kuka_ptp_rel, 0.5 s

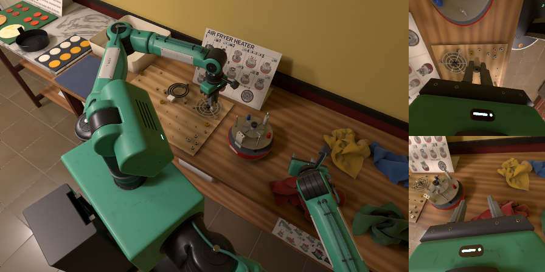R joints 69 69 -69 132 54 -51 40, 567 -215 1101, 69 42 -59, 52 -85 0, 52. L joints 103 48 -97 113 99 -89 -23, 529 210 1082, -1 0 -100, -100 -6 1, 16. Torso joints 676. Base. Camera -10 -323 1887, 40 43 -81, 74 -67 1

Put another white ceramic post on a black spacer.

R: PTP_REL {A1 -0.11, A2 -0.02, A3 -0.04, A4 0.10, A5 -0.25, A6 -0.01, A7 0.15}
L: PTP_REL {A1 -0.22, A2 -13.75, A3 1.29, A4 -12.19, A5 1.98, A6 -0.24, A7 1.64}
L: GRIP(0.4)
SET_torso({t1 1.1})
